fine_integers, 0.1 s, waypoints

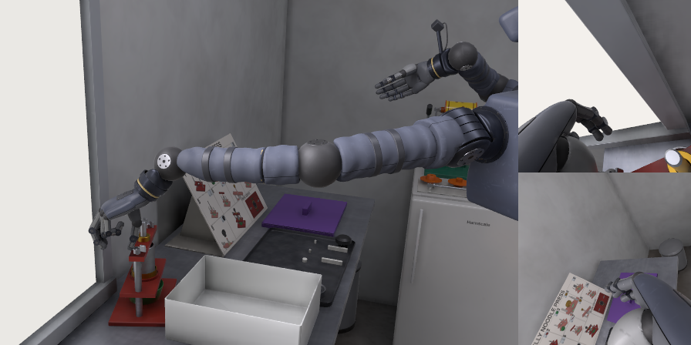R 457 110 504, 38 84 -38, 81 -50 -30, 96, tips 15 -12 123, 21 106 124, 4 106 125, -13 107 122, -28 104 102. L 379 890 195, 2 8 -100, -35 -93 -8, 41, tips 8 -18 124, 24 -74 125, 6 -75 125, -10 -40 66, -21 -39 60. Base. Camera -730 1151 711, 84 -46 -30, -47 -88 4
45746,10977,50366,-19553,-8466,-10496,9600,1494,-1206,12306,2112,10566,12424,394,10634,12532,-1255,10669,12162,-2815,10437,10222,37890,89038,19461,-30077,5452,-134,4108,760,-1842,12383,2363,-7449,12549,642,-7451,12524,-970,-3972,6559,-2134,-3873,5958,0,0,0

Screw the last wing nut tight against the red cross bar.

45768,10917,50358,-19545,-8463,-10491,9600,1492,-1200,12307,2113,10562,12425,393,10631,12533,-1256,10666,12164,-2815,10434,10224,38862,87354,19478,-30050,5439,-142,3558,1490,-2429,12380,2362,-7467,12551,639,-7477,12573,-977,-3991,6532,-2113,-3866,5956,3,0,-5
